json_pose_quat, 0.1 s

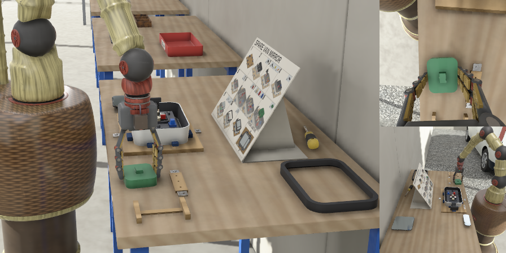R 118 -507 27, 0 0 -100, 96 -28 0, 78. Base. Camera -539 -1807 658, 50 80 -33, 85 -53 1
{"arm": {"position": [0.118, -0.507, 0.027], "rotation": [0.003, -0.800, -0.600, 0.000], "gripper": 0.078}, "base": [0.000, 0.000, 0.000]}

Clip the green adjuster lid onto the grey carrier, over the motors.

{"arm": {"position": [0.119, -0.506, 0.052], "gripper": 0.068}}
